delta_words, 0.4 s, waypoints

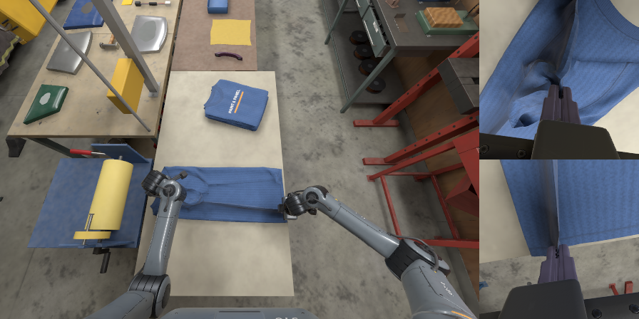R 212 910 93, 1 100 0, 0 0 100, 3. L -293 842 161, 1 100 0, -41 0 91, 4. Base. Head 0 69. Camera 980, 0 93 36, 100 0 0

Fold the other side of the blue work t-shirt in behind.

R right 1 down 16 away 17 tipaway 0 close 1 L right 1 down 40 away 38 ccw 7 close 1
